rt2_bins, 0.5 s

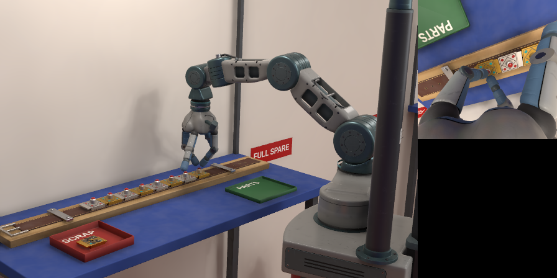R 583 -208 70, 0 0 -100, 99 13 0, 1, tips 0 -10 157, 124 0 138, 0 10 158, -124 0 138. Base. Camera -378 1567 703, 45 -85 -27, -88 -47 2

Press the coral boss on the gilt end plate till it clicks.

0 128 128 119 128 128 128 214 128 120 128 128 128 128 128 135 128 128 128 128 128 128 128
